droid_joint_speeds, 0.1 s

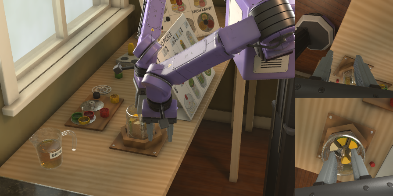R joints 115 -10 53 86 98 61 57, 453 100 130, 14 2 -99, 15 -99 0, 32. L joints 162 54 -5 121 -38 -58 -63, 400 334 167, -2 -21 -98, 99 -12 1, 46. Torso joints 817. Base. Camera 466 1516 944, -2 -88 -48, -100 4 -3

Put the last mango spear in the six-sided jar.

[0.15, 0.36, -0.10, 0.19, 0.11, -0.06, -0.54, 0.56, -0.02, 0.00, 0.01, 0.00, -0.01, 0.01, 0.00, 0.51, 0.003, 0.000, 0.000, 0.00]
